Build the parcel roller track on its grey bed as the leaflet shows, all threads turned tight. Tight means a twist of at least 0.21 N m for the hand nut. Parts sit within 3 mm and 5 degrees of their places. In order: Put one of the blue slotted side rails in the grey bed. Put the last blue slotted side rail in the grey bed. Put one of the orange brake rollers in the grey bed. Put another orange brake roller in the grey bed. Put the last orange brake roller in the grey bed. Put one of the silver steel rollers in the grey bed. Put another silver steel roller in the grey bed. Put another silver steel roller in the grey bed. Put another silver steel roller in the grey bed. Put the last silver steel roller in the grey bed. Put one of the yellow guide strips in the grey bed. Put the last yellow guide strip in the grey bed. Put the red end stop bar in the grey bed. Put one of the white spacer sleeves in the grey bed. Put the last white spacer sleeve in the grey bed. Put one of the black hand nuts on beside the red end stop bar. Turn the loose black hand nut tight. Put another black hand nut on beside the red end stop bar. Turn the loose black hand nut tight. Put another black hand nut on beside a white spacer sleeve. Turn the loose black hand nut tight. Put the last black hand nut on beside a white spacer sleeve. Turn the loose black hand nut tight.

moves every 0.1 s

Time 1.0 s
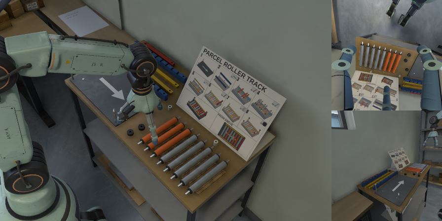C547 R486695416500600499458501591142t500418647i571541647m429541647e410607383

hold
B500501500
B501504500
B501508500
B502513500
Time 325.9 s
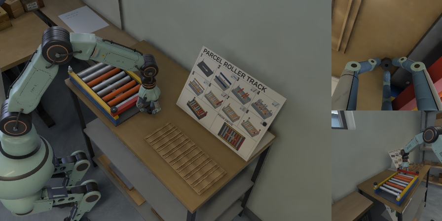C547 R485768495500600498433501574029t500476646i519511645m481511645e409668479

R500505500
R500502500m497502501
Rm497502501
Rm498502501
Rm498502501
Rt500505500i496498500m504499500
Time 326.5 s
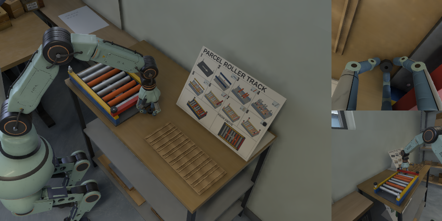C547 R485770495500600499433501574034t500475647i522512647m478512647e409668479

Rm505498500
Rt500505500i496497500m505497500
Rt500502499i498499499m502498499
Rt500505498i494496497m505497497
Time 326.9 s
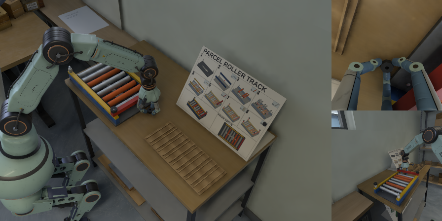C547 R485770496500600498433501574026t500479647i518511647m482510647e409668479

Rt500508496i490494495m509495495
Rt500509496i489494495m510495495
Rt500508497i490494495
hold
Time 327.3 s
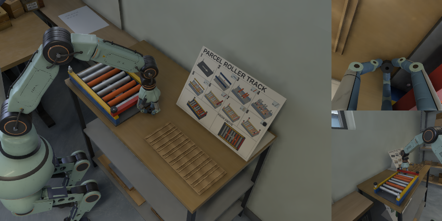C547 R485770496500600498433501574024t500480646i517511646m483510646e409668479

Ri490493495
hold
R500499500
R500493500
R500484500
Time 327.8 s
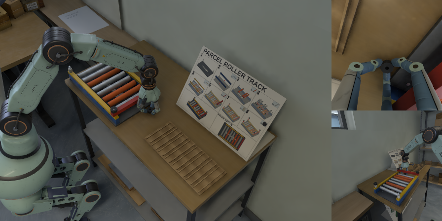C547 R485769496500600498433501574024t500480646i517510646m483510646e409668479

R500470500
R498457501500498501500
R489448506500493501500
R479447512500487500500
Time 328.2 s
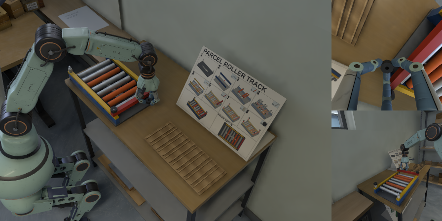C547 R483751497499600498430501571024t500480646i517510646m483510646e403663478

R465455519500480500500
R454464525500473501500
R448474528500469501500
R445481530501467500500
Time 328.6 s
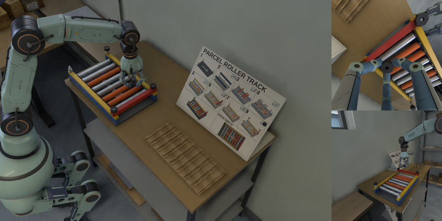C547 R465735506500600498409501540024t500480646i517510646m483510646e386654476

R442488531501466501500
R441493531500465501500
R441497531500465501500
R442499531501465501500
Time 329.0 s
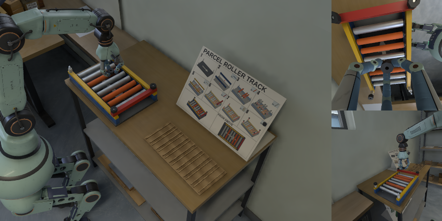C547 R440731520501600498401501490023t500480646i517510646m483510646e371650470

R442502531501465501500
R441505531500465501500
R441507532500465501500m509497496
R442510531501465501500
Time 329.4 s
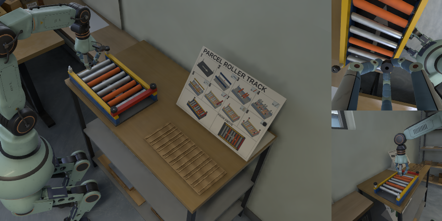C547 R415732533502600498419501441024t500480646i517510646m483510646e368649463

R443513530501465501500
R446516529501468502500
R455519525501473502500
R466520518500480501500
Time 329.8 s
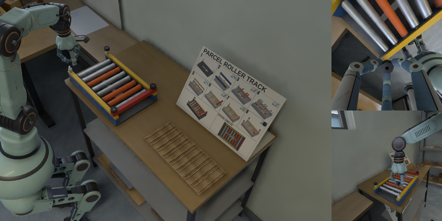C547 R392739545502600500455500411023t500480646i518510646m483510646e371649466

R481518510500489501500
R493515504501496501500
R499508501
hold
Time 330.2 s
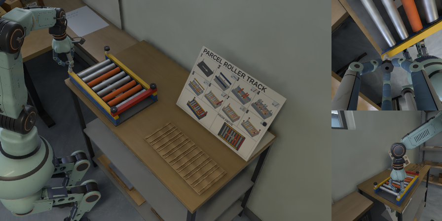C547 R387745548501600500464501407023t500480646i518510646m483510646e372650469

hold
hold
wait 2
R498500501500500499500
R498501502500500498500
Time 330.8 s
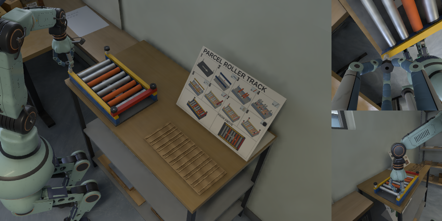C547 R387745548502600500464501407023t500480646i518510646m483510646e372650469

R499503501
R499504500
R500505500
R500505501
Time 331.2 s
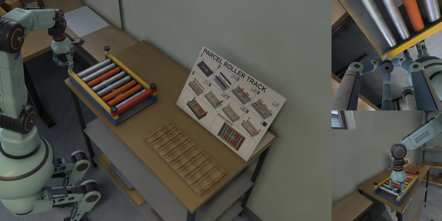C547 R387746548503600500464501407023t500480646i518510646m483510646e372650469

R500505501
R500499500
Ri490493495m508496497
hold
